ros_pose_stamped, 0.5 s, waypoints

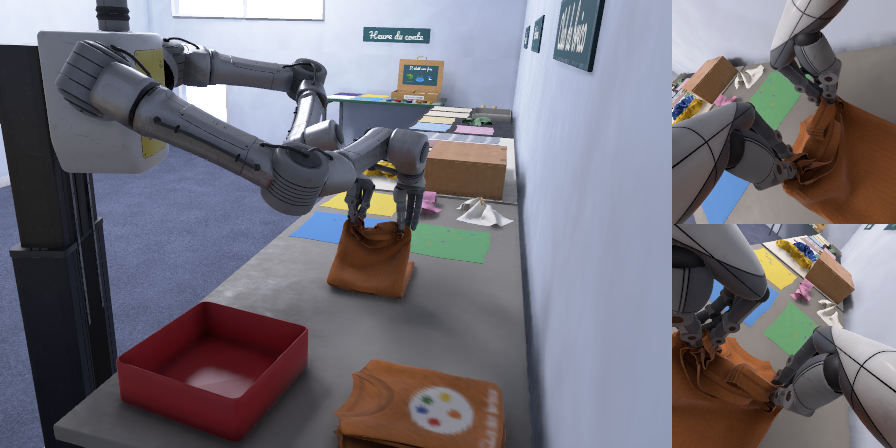R 703 37 148, -2 -5 -100, 34 94 -6, 0, tips 17 39 135, 25 54 136, 6 56 135, -11 52 132. L 592 78 149, -5 -3 -100, -80 -60 6, 0, tips 17 -42 135, 26 -55 136, 5 -54 135, -11 -52 131. Base. Camera 458 -1225 586, 6 94 -33, 100 -5 3
right_pose: {position: {x: 0.7031, y: 0.0365, z: 0.1476}, orientation: {x: -0.171, y: -0.985, z: 0.028, w: 0.007}}
right_gripper: {position: 0.0005}
right_thumb: {thumb_x: 0.0165, thumb_y: 0.0386, thumb_z: 0.1348}
right_index: {index_x: 0.0245, index_y: 0.0545, index_z: 0.1358}
right_middle: {middle_x: 0.0056, middle_y: 0.0561, middle_z: 0.1355}
right_ring: {ring_x: -0.0112, ring_y: 0.0519, ring_z: 0.1317}
left_pose: {position: {x: 0.5924, y: 0.0779, z: 0.1494}, orientation: {x: 0.893, y: -0.449, z: -0.013, w: 0.025}}
left_gripper: {position: 0.0000}
left_thumb: {thumb_x: 0.0170, thumb_y: -0.0417, thumb_z: 0.1346}
left_index: {index_x: 0.0258, index_y: -0.0546, index_z: 0.1359}
left_middle: {middle_x: 0.0052, middle_y: -0.0539, middle_z: 0.1346}
left_ring: {ring_x: -0.0112, ring_y: -0.0516, ring_z: 0.1309}
base: {forward: 0.0000, left: 0.0000, turn_left: 0.000}

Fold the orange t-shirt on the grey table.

right_pose: {position: {x: 0.7155, y: 0.0691, z: 0.1061}, orientation: {x: -0.183, y: -0.982, z: 0.034, w: 0.006}}
right_gripper: {position: 0.0000}
right_thumb: {thumb_x: 0.0211, thumb_y: 0.0732, thumb_z: 0.1190}
right_index: {index_x: 0.0200, index_y: 0.0346, index_z: 0.1265}
right_middle: {middle_x: 0.0055, middle_y: 0.0455, middle_z: 0.1297}
right_ring: {ring_x: -0.0112, ring_y: 0.0527, ring_z: 0.1317}
left_pose: {position: {x: 0.6052, y: 0.1117, z: 0.1066}, orientation: {x: 0.900, y: -0.435, z: -0.013, w: 0.032}}
left_gripper: {position: 0.0003}
left_thumb: {thumb_x: 0.0214, thumb_y: -0.0750, thumb_z: 0.1182}
left_index: {index_x: 0.0200, index_y: -0.0348, index_z: 0.1268}
left_middle: {middle_x: 0.0054, middle_y: -0.0455, middle_z: 0.1299}
left_ring: {ring_x: -0.0112, ring_y: -0.0519, ring_z: 0.1313}
